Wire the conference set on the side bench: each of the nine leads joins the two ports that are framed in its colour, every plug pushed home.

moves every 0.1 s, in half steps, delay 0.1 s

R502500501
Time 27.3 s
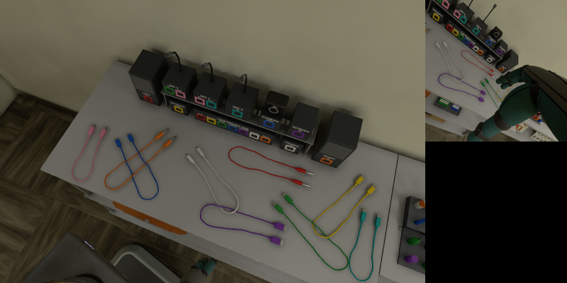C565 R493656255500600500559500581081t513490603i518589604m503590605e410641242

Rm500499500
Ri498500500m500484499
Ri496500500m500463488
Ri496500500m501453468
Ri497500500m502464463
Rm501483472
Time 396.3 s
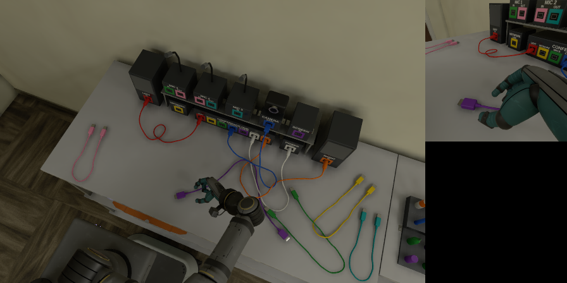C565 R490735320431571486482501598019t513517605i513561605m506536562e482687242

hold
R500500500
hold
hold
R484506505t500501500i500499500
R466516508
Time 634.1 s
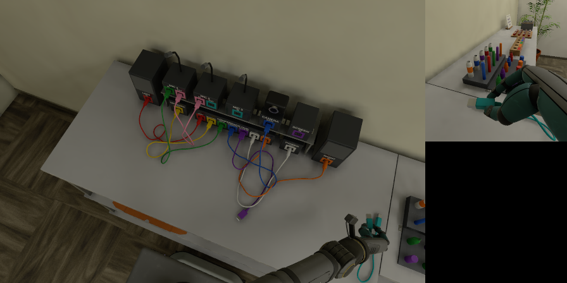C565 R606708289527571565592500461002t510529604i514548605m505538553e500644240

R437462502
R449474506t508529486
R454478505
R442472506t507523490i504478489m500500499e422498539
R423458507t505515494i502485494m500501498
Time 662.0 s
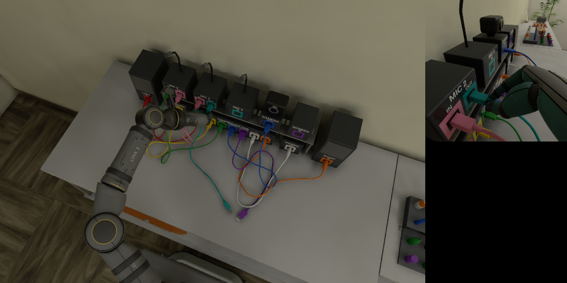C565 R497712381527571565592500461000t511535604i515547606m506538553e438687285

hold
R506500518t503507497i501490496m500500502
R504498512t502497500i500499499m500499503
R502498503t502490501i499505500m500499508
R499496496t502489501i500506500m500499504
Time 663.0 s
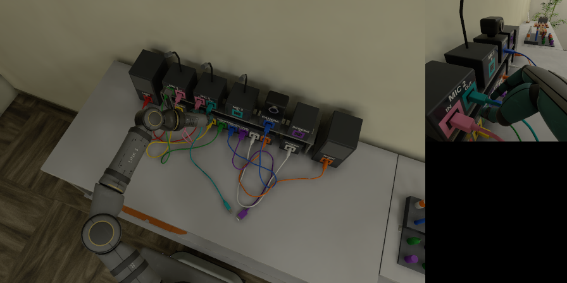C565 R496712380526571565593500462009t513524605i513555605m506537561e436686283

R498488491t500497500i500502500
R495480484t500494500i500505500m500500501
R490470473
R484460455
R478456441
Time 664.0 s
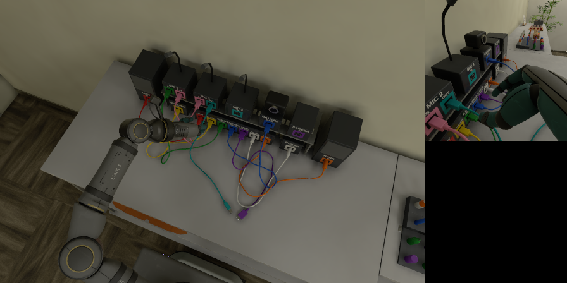C565 R491701366526571566593500463019t513517604i513562605m505537562e429680270

hold
hold
R504502495497498502500
R506506488491494504500
R513512478482488506500
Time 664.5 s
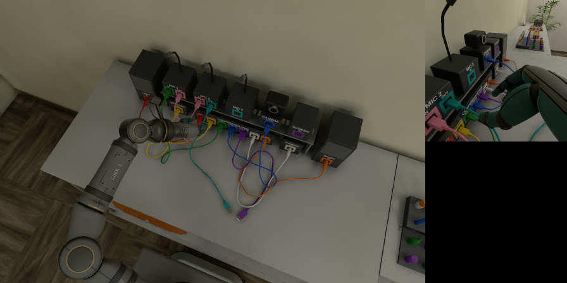C565 R491701365525572564593501464019t513517604i513562605m505537562e429679269

R520518470474484509500
R522524463468480511500
R523526460466478511500
R523528458463476510500
R523528458463476508500
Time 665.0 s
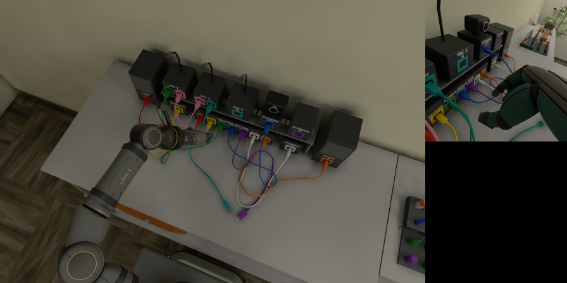C565 R495707357510587548598501478019t513517604i513562605m505537562e433669265

R524528459462476506500
R524528459461476504500
R524528459461478504500
R522528459462478503500
R520530460463476500500
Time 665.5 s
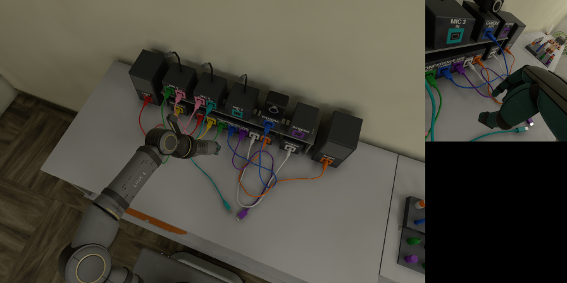C565 R499714347500598521600500496019t513517604i513562605m505537562e439662264

R522530459462476499500
R523530460462476499500
R522530459460478497500
R520530460462478496500
R518532461464476495500
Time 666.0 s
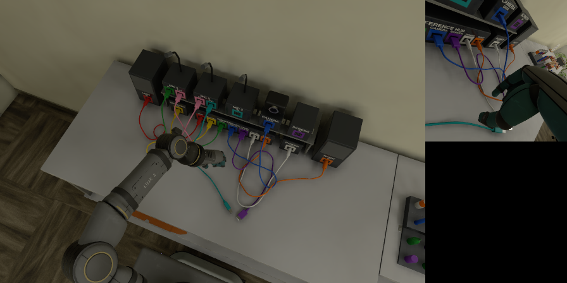C565 R503721337501600491599500515019t513517604i513562605m505537562e442660265

R520532460464476492500
R517532460463476490500
R519532458463478490500
R517532460464478489500
R519530458465478486500
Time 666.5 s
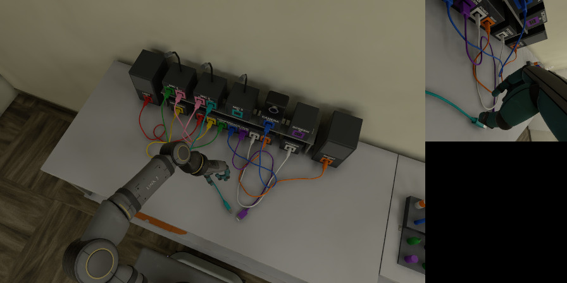C565 R508728326512593465595500533019t513517604i513562605m505537562e442661266

R518528457465476486500
R518526457466476485500
R516524458469478486500
R513518468476484488500e489508496
R509512478484490492500
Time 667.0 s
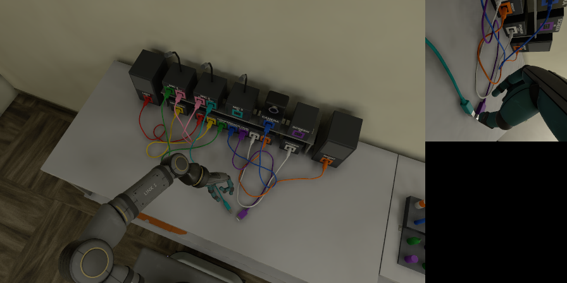C565 R512733317529579447588500548019t513517604i513562605m505537562e438664265

R506506488492494496500
R504502495
hold
hold
R503510500t500505500i500495500
R502524499500498500500t500505499i500496499
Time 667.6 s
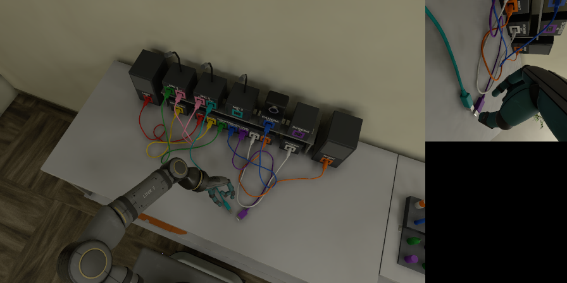C565 R512734315532577445586500551019t513517605i513562605m505537562e438664265

R503540498500496500500t500503500i500498500
R503546498500496500500t500502500i500499500
R503544498500496500500t501506499i501494499m500500499
R503536500t500499500i500499500m499500500
R501524502t500505499i500495499m500500499
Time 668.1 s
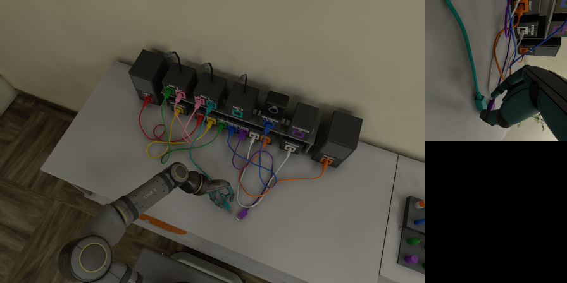C565 R512743315534577445585500553010t513524604i513555605m506537562e436668268

R501512502t499498501i499502501m500500501
Rt500503500i500498500m501500500
R502502499t500498501i500502501m500500501
Rt500502500i500498500
Rt500504500i500496500
Ri500495500
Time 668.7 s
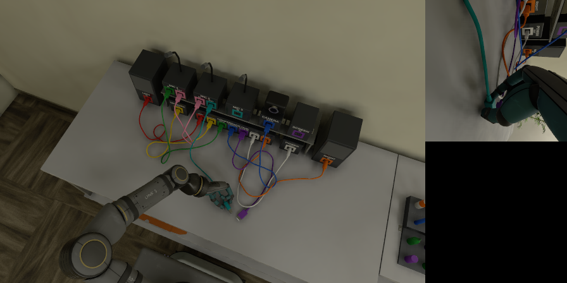C565 R512745315534577446585500553008t512525604i513554605m505536562e436669269

Rt500504500i500495500
Rt500504500i500495500
Rt500504500i501494500
Rt501500500i500496500
Rt501505498i501493497m500500499
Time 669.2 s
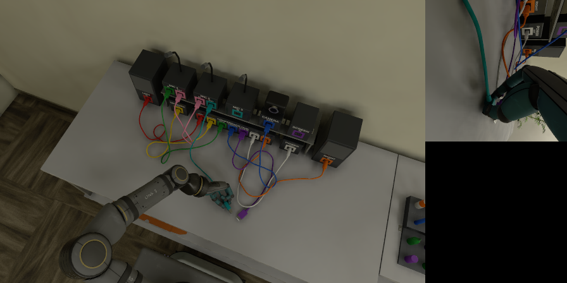C565 R512745315534577446585500553002t512529605i513551606m505537562e436669269

Rt501510496i502489495m500500497
Rt501514495i502486494
Ri502488495m500500497
Rt501511496i502489496m500500497
Rt501513496i502488496
Rm500500497
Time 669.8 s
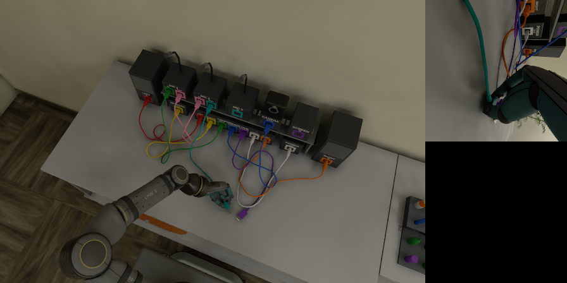C565 R512745315534577446585500553001t513530604i513549605m505537558e435669269

hold
R503500500i502487495m500500497
Rt502515495i503485494
R503494500t502517493i503483492m500500498
R503484500t502511496i502489496m500501498
R501464502500498503500t501509497i501491497
R500446503496494505500
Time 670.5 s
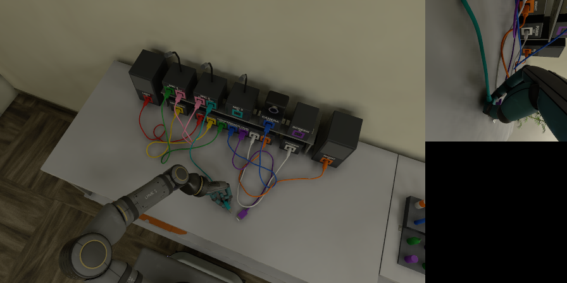C565 R512743315534577446585500553001t513530604i513549605m506537553e436668268

R497428510490482513500
R495418516483470520500
R493412520476456528500t501510496i502489496
R491412524470448533500t501513496i502487495
R492420533464444532500t502515495i503485494
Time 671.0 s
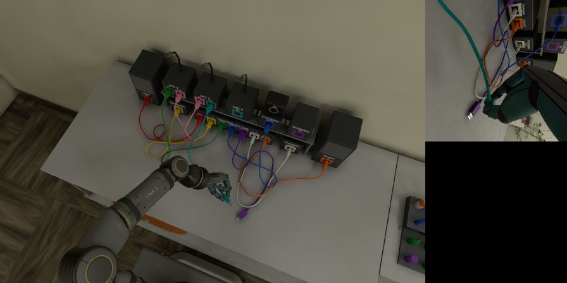C565 R511726318535575444571518568001t513530604i513549605m506538553e448653259

R494430539462442529500t501513496i502487495
R500446547460440523500t501510496i502489496
R501460552460438520500t501509497i501490497
R505472556459436516500t501510496i502489496
R506476558458436511500t501513496i502487495
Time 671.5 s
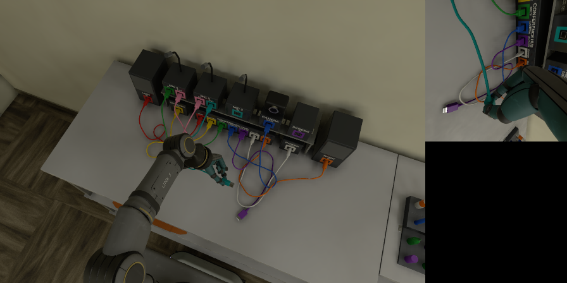C565 R510713327547566441528552581001t513530604i513549605m506538553e461649262

R506478558458436507500t502515495i503485494
R505478556457436502500t502517494i503483493
R505480556458436497500t502519492i503481491
R506480555458436494500t503521491i504479490e490536550
R505480554459436488500i503479490e486538545
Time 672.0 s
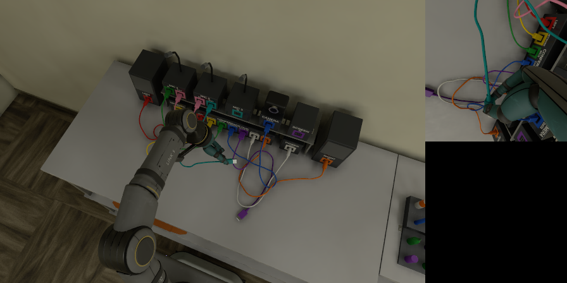C565 R512707341573549452490577563000t513530604i515549605m506538553e462655275

R507478552459436486500e482538539
R507480552461436482500e483534530
R508484551463436478500
R508490551465436474500t503518493i502482492
R509496548468436471500t503516494i502484493
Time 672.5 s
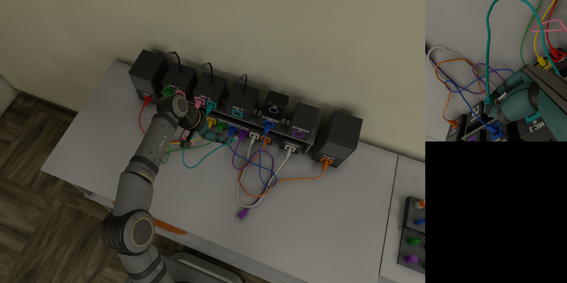C565 R514702354595527483479594528000t512530604i515549605m506538553e458662282

R509504548473438468500t503509497i499491496m500500499
R510510547478440467500i496490496
R510520543483448470500i499489496
R509530536488460477500t503512496i501487495
R509542526493478488500t502514494i503485494m500500501
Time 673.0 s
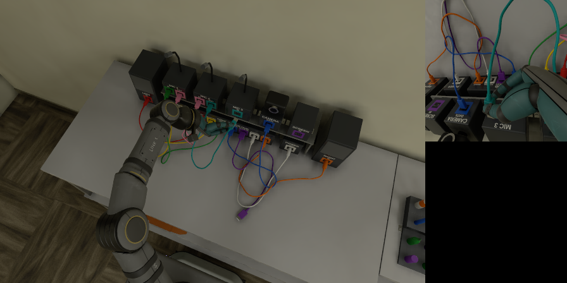C565 R516704366597504524496600502001t514530604i513550605m506538552e454665282

R510546520498490494500t501509497i502490497
R508540514
R506528508
R502514503
R503506500
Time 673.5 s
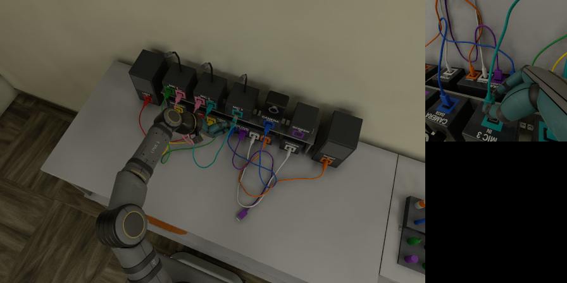C565 R517712370595500531500600500001t514530604i514550606m506538553e453669284

hold
hold
hold
hold
R501498502493498500500
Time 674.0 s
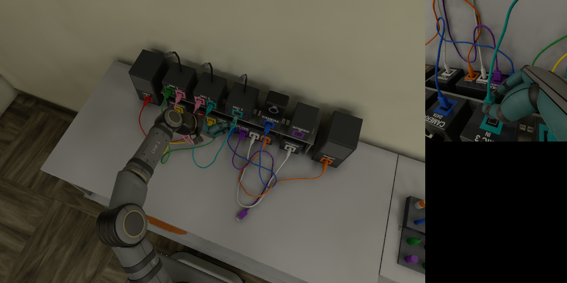C565 R517713370595500531500600500001t514530604i514550606m506538553e453669285

R502496503488496501500
R502494506484496502500
R505496506484496499500e508510511
R505496506e503512510
R505498506494498499500
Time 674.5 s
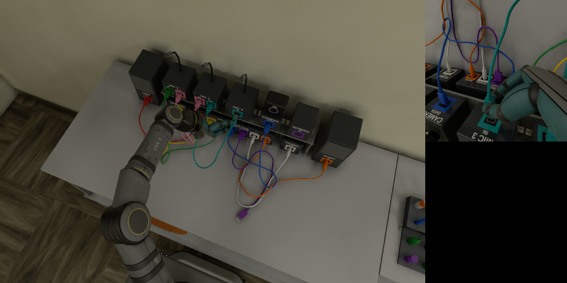C565 R517712371594503533500600490001t514530604i514550606m506538553e455670286

R505498506498500501500t500509497
R505500506
R506500508
R506500508
R506500508e496514508
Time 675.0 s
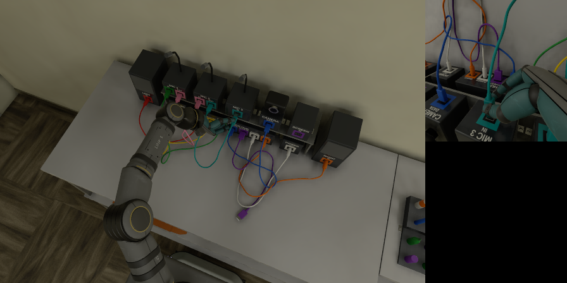C565 R518712373594504533500599490001t514530604i514550606m506538553e456671288

R505500506e493514508
hold
Ri501488496
Rt500512496i502486495
Rt500514495i502484493
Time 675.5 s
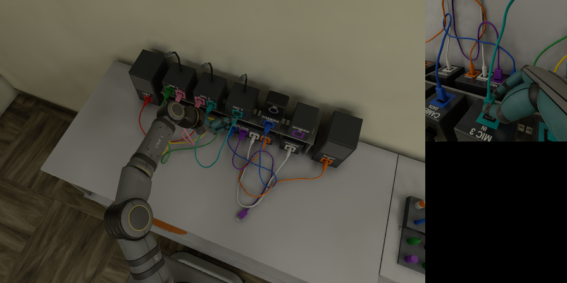C565 R518712374594504533500599490001t514530604i513549605m506538553e455673289

Rt500516494i503482492
Rt501521491i504478489
R504498502502498503500t501524489i505476488
R506498501503496508500
R507496502500496510500
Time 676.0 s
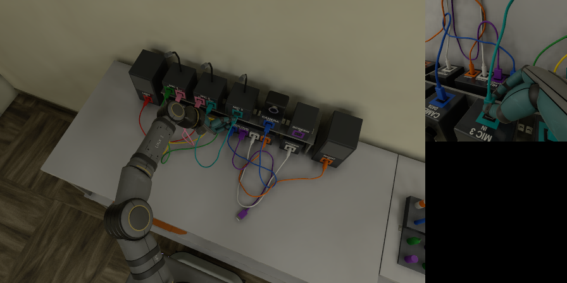C565 R518712374594505534498600490000t514530604i513549605m506538553e455672288

R506496505496496508500
R508496507494498505500
R507496510492500503500
R508496511494500502500e508516514
R508496511496500501500e505518514
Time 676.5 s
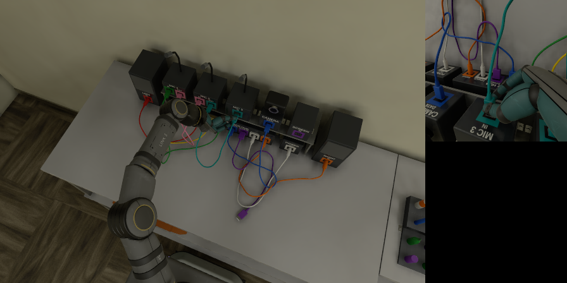C565 R519712375593511535494599486000t514531604i513549605m506538553e458672290

R507498512
R508498514
hold
hold
Rt499522490i505474487
hold
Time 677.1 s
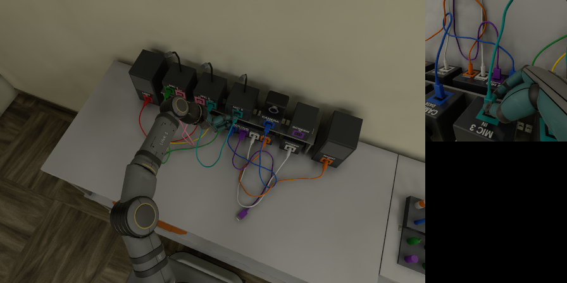C565 R519712375593511534494599485000t515532603i514550605m506538553e458674291

hold
R506502508502504496500t499524488i505471484
R505504506503508490500t499525488
R503502508495508486500
R505500506488504484500
R508498507486502488500
R509498508492500496500
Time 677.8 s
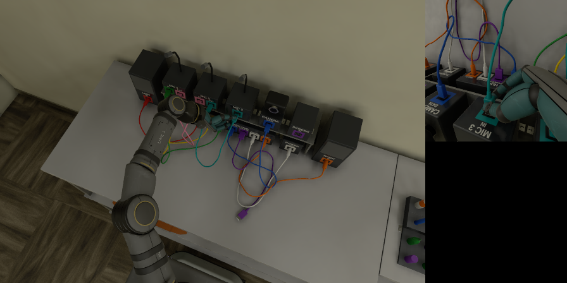C565 R519712375595505530501598481000t515532603i514550605m506538553e458679293

R509498508504500505500
R509498508512500513500
R509498508519500518500
R510498507522500519500
R509500508515498514500
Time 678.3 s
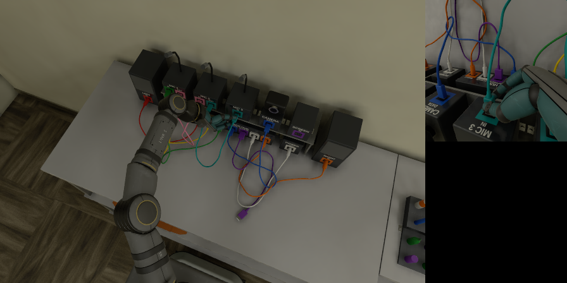C565 R519712376595510530494599486000t516532603i514550605m506538553e459676292

R509500508506498505500
R508500511495498496500
R507500510489500488500
R507500510489500488500
R507500510
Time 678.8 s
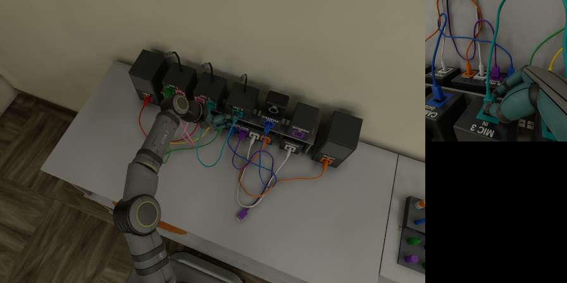C565 R519712376595510530494599487000t515532603i514550605m506538553e459677293

hold
hold
Rt498525488
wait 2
R510498510
R511498512
R514498515500498500500
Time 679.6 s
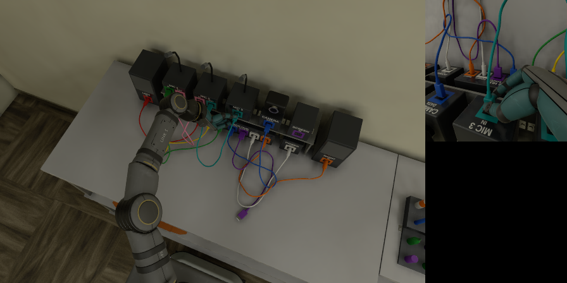C565 R519712377595509529496599485000t515532603i514550605m506538553e460679294

R515498516
R516498518t501525487i505471484
R517498520
R519498518
Rt499518491i504476489
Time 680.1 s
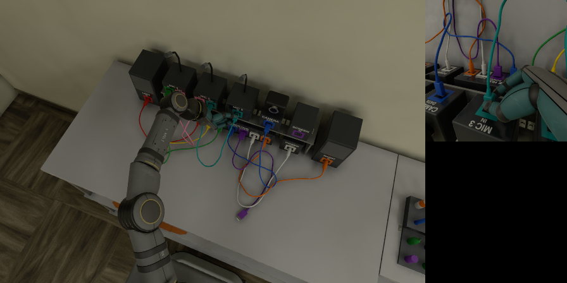C565 R519712378595509530496599484000t519534602i514551606m506538553e461680295

R514500509t498506498i501491497
R512500506t498498501i501500500
R508500501t498497501i501500500
R505500496t498497501i500501500
R500500493t499498500i500501500
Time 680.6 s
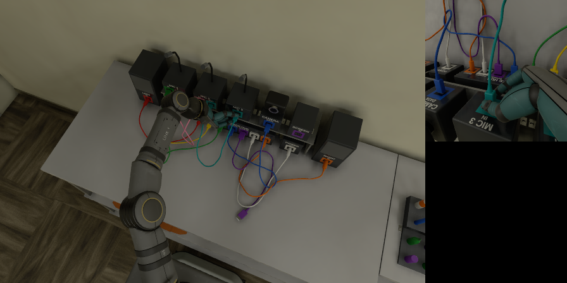C565 R521712378595509530496599485001t518531603i514553606m506538553e461679294

R498500494t500496500i500503500
R498500494
R496498495t499497500i500501500m500500501
R495498496508500497500t497494501i499503500m500499505
R493500498515500494500t496494501m500498506
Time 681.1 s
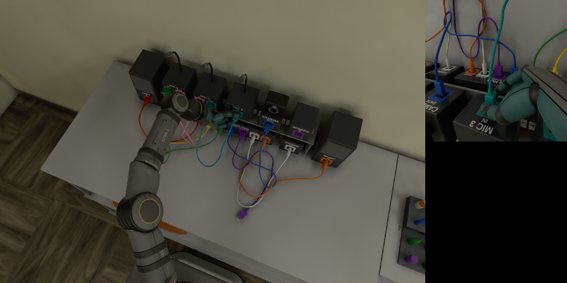C565 R520712377595508530496599485007t517527603i514556606m506538553e459678293

R493502498521500492500t496494501m500499506
R490502497523500490500m500500505
R480498493i500500499
R468494487509500498500i500501499
R460488480504500505500t500496500i500503500
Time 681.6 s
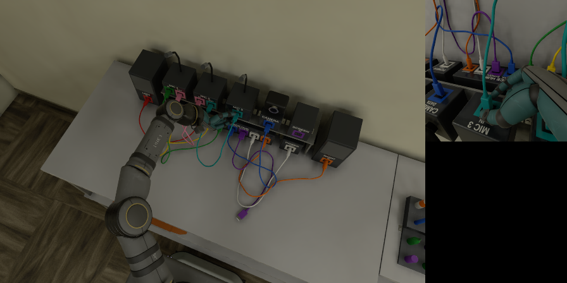C565 R516712376595498531502600499014t513521605i513558605m506536561e452677289

R461486474506500511500
R472484479507500520500
R485484484510502527500
R497486490512502533500
R501486492514500535500
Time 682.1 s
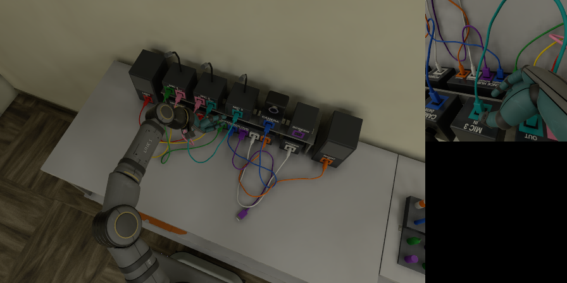C565 R510709372595509531489599505019t513517604i513561606m506537562e451669283

R502486493514500535500
R504486492514500535500
R505488494514500535500
R504488492515500536500
R504486492515500536500
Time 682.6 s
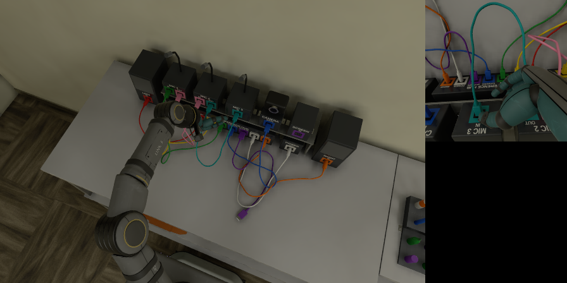C565 R510707371589531533463592515019t513517604i513561606m506537562e458660278

R504486492515500536500
R507488492514500535500
R507488492514500535500
R507488492515500536500e526480481
R504488492515500536500e520484483
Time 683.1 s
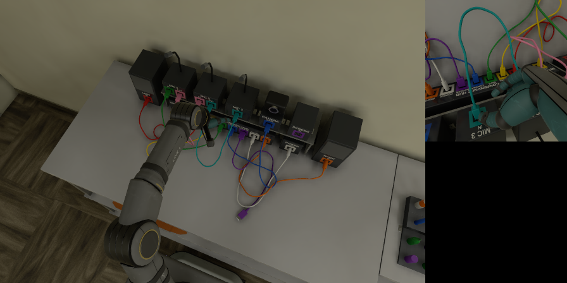C565 R510705369578550537440576525019t513517604i513561606m506537562e466653273

R504488492515500536500e518486484
R507488492515500536500e521486484
R507488492515500536500e520488487
R507490492514500535500e519490488
R506490491514500535500e522490489
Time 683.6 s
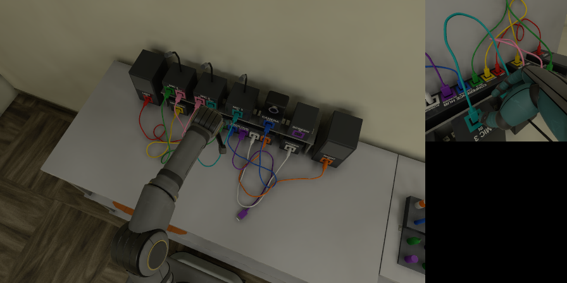C565 R510703368562565544421553532019t513517604i513561606m506537562e470650270

R507490492515500536500e523490490
R507490492515500536500e520494493
R507490492515500536500e515496496
R507490492514500535500e512500499
R507490492514500532500e510500503
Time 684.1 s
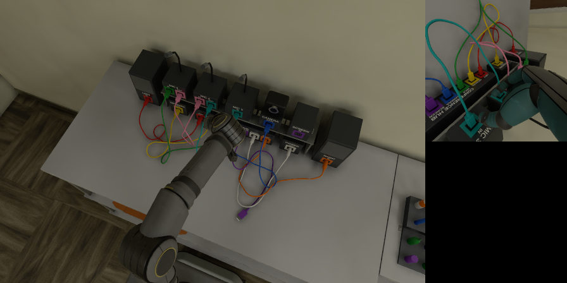C565 R510701366542574552411525537019t513517604i513561606m506537562e474649269

R504494495510500523500e505502504
hold
hold
hold
R503498498505500514500
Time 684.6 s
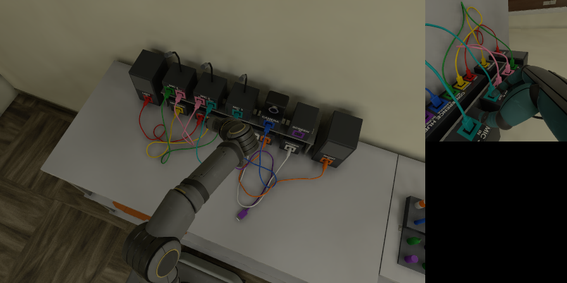C565 R511700365533576556408512538019t513517604i513561606m506537562e474649269

R504494495510500523500
R506494495508500521500
R503496498506500511500
hold
R500500500
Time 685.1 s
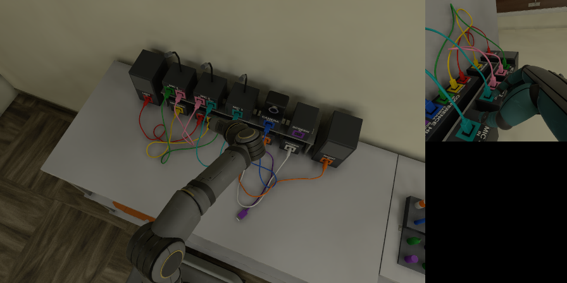C565 R511699365524577559408500538019t513517604i513561606m506537562e477649269

hold
B500499500
B500492500
B499478500
B498462501
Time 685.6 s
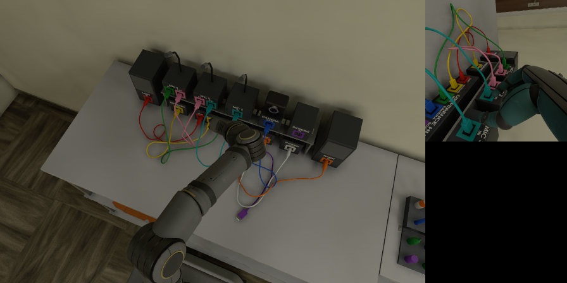C565 R513700364524577559408500538019t513517604i513561606m506537562e480649267

B498450501
B498444501
B498444501
B498450501
B499460501
